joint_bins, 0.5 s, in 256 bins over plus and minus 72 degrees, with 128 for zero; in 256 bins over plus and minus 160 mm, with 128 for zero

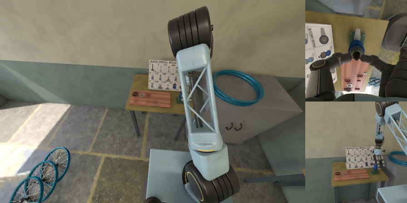R joints -25 41 -36 105 34 45 150, 715 -13 136, 0 1 -100, -100 -3 0, 22, tips 0 -24 158, 30 123 158, 0 21 160, -30 123 159. Torso joints 553. Camera 14 209 867, 61 5 -79, 8 -100 0

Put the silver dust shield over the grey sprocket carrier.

127 126 127 128 127 130 129 40 128 127 127 128 128 128 128 130 128 128 129 127 128
